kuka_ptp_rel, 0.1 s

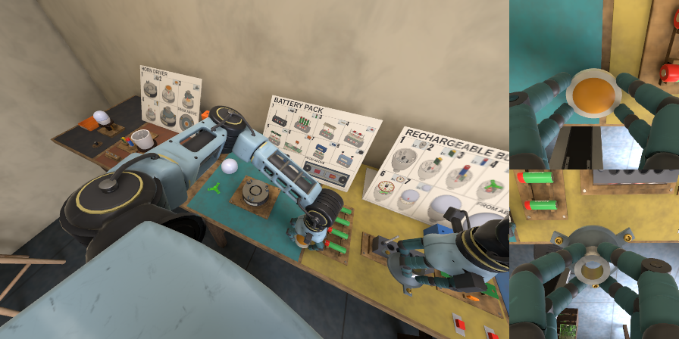R joints 86 53 -84 123 -91 93 -36, 394 -163 197, 0 0 -100, 26 -96 0, 10, tips 18 -15 129, 19 11 130, -19 11 130, -19 -13 130. L joints 79 28 -107 112 -109 74 14, 357 51 35, 1 0 -100, 26 -97 0, 43, tips 19 29 131, 19 -30 131, -19 -30 131, -19 30 131. Torso joints 724. Base. Head 41 50. Camera 112 50 617, 48 42 -77, 66 -75 0

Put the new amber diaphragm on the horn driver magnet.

R: GRIP(0.0)
L: PTP_REL {A1 1.90, A2 0.54, A3 0.91, A4 0.98, A5 2.13, A6 0.98, A7 -1.75}
L: GRIP(27.7)
